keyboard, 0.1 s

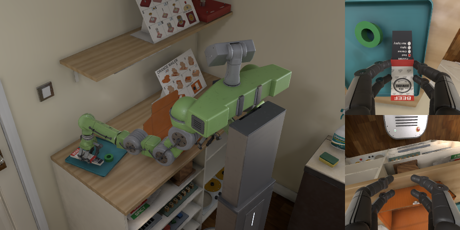R 163 1281 1512, -25 96 11, -75 -12 -65, 36, tips 19 -26 146, 18 26 147, -18 26 147, -18 -26 147. L -453 1310 1435, -10 99 6, -49 0 -87, 40, tips 18 27 146, 18 -29 146, -18 -31 146, -18 32 146. Base. Camera 1357, 0 58 81, 100 0 0

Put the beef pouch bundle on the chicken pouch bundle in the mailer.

R> x1 L> r2 x16
